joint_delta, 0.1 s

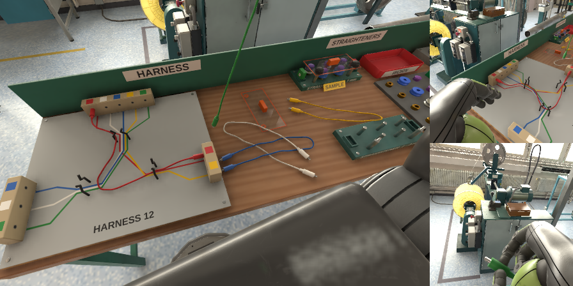R joints 159 39 -93 80 -85 101 -98, 408 -211 603, 43 31 -85, 79 -58 19, 0, tips 19 36 106, 19 57 108, 7 45 63, -10 43 56, -22 42 51. L joints -34 109 30 61 160 -96 -42, 393 457 258, -34 -51 -79, -77 64 -8, 96, tips 15 12 123, 21 -106 124, 4 -106 125, -13 -107 122, -28 -104 102. Torso joints 411. Base. Head -23 57. Camera 85 -25 487, 51 -21 -84, -39 -92 0

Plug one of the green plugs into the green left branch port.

R500501500499500500498500t503522486i505479483m500499500r500500500l500500500 L503500500503499502502500 B507549501 E500500
